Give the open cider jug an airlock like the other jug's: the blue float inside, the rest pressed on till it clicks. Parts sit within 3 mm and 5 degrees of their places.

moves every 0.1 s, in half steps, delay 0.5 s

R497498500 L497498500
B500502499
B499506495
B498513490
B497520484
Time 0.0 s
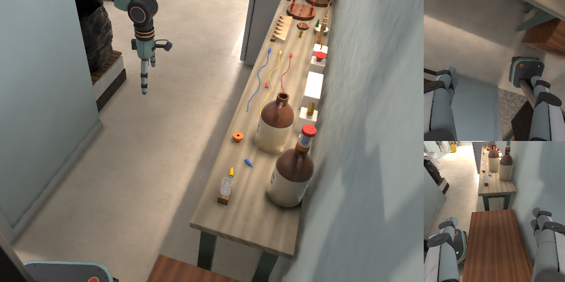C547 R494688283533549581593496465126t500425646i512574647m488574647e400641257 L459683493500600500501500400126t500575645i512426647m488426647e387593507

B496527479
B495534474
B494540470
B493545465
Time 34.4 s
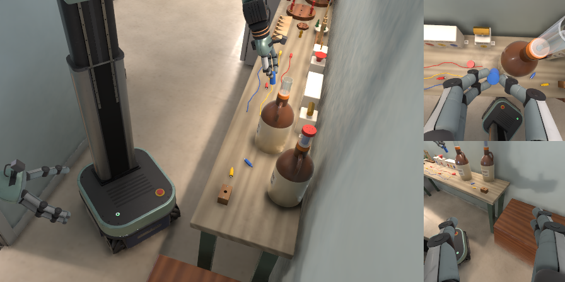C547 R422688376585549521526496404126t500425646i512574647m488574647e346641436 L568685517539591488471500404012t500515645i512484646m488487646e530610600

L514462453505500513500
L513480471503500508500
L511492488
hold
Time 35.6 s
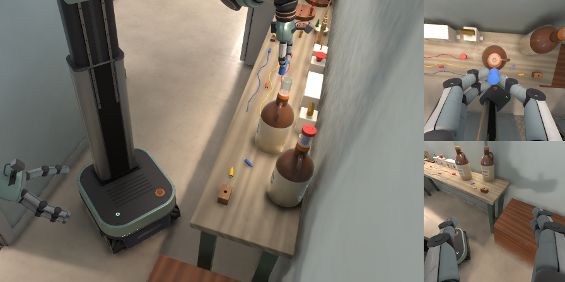C547 R422687376585549521526496404126t500425646i512574647m488574647e346641437 L571660495518598495472500404012t500515645i512484646m488487646e530637563

L500498503
L510498498
L521500495503500500500
L525502493504500498500
L527506495506500497500
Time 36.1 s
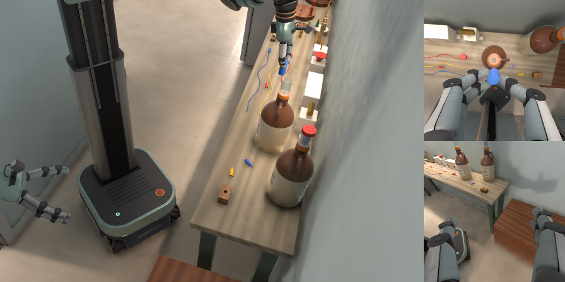C547 R422688376585549521526496404126t500425646i512574647m488574647e346641437 L570660495518598495472500404012t500515645i512484646m488487646e530637563

L517510497
L507514501
L500514503
L499516504
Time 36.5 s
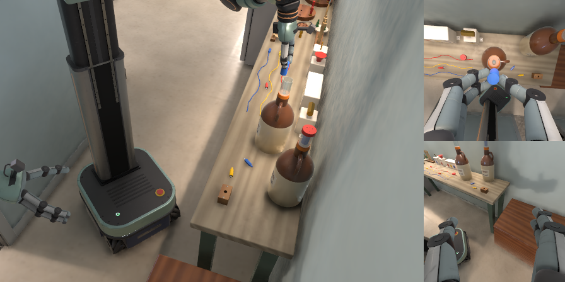C547 R422687376585549521526496404126t500425646i512574647m488574647e346641437 L573660494518598496472501404012t500515645i512484646m488487646e530637561

L499516501
L499518501
L499522501
L499526501
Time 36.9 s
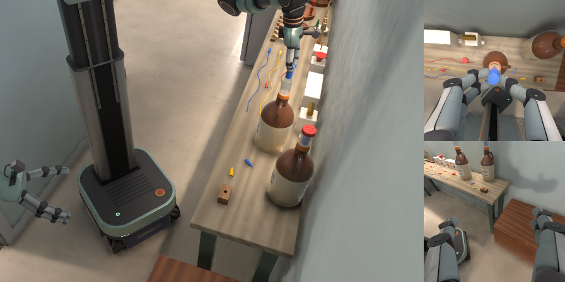C547 R422688376585549521526497404126t500425646i512574647m488574647e346641437 L577663493519598498472504404012t500515645i512484646m488487646e530639557

L499522501
L497516503
L499508504
hold
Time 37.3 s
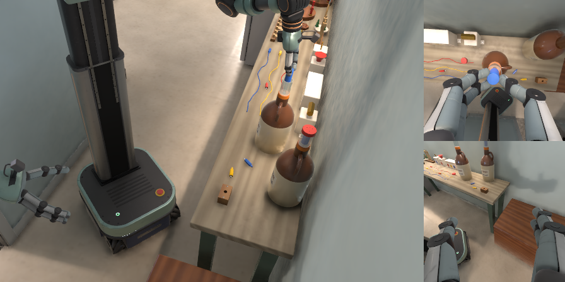C547 R422688376585549521526496404126t500425646i512574647m488574647e346641437 L577667493519598498472504404012t500515645i512484646m488487646e528640557

hold
hold
Lt500497499i500504499m500502500
Lt500510504i500489504m500489503
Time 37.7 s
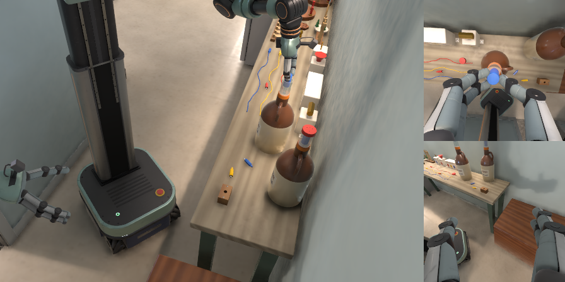C547 R422688376585549521526496404126t500425646i512574647m488574647e346641437 L576672493519598498472504404012t500515645i512484646m488487646e526642558

Lt500535507i500476506m500462506
Lt500546504i500456503m500449502
Lt500545498i500459499m500453497
Lt500530494m500469494
Lt500517495i500479495
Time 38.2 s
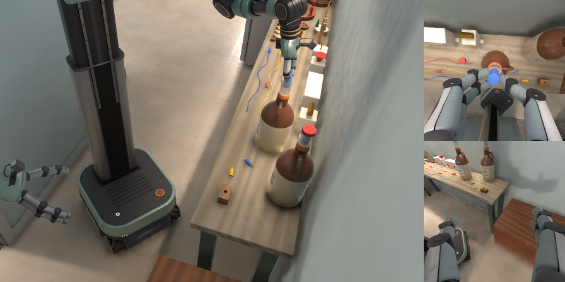C547 R422688376585549521526496404126t500425646i512574647m488574647e346641437 L577672493519598498472504404013t500516645i512484647m488487647e526642558

hold
Lt500504498
L493492505t500493499i500507499m500507500
L485484508500500497500t500489499i500511499m500511499
